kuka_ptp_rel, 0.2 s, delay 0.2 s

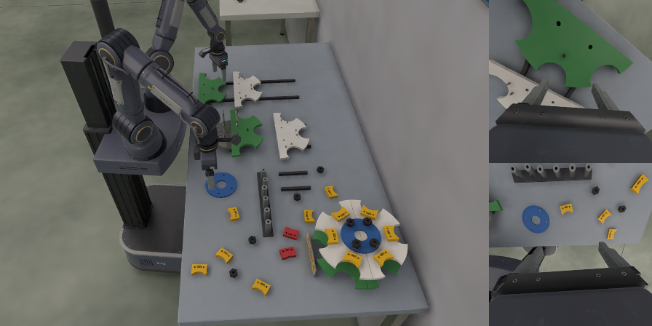R joints 128 -14 98 104 -4 64 -38, 362 -376 1094, 0 0 -100, 19 -98 0, 110. L joints 24 19 -25 122 -13 27 -1, 276 434 907, 0 -1 -100, -57 82 0, 86. Torso joints 574. Base. Camera 550 -1182 2036, -6 67 -74, 100 8 -1

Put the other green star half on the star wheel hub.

R: PTP_REL {A1 -0.20, A2 0.09, A3 -0.14, A4 0.05, A5 -0.10, A6 0.00, A7 0.08}
L: PTP_REL {A1 0.73, A2 0.85, A3 0.25, A4 -0.26, A5 0.36, A6 -0.78, A7 -0.45}
